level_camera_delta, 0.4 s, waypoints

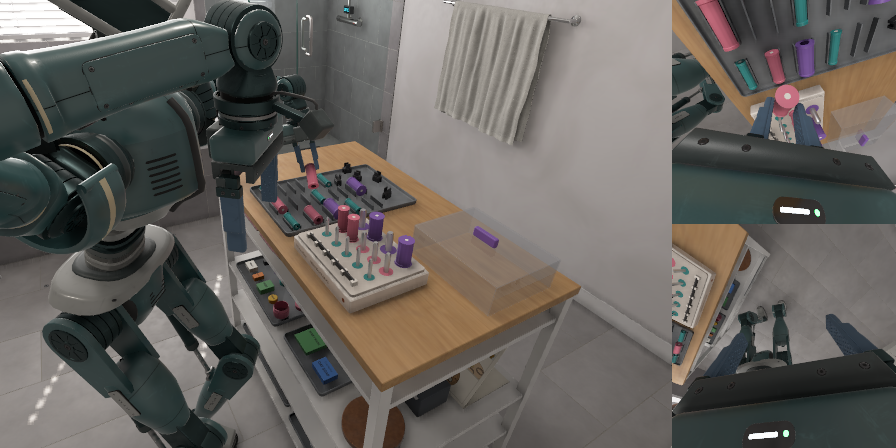R -89 283 463, 0 100 0, -18 0 -98, 110. L -49 496 1078, 25 95 -21, 97 -24 6, 28. Base. Camera 662, 2 53 85, 100 -5 0

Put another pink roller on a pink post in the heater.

R500500500 L564476376542526494472 B500500500
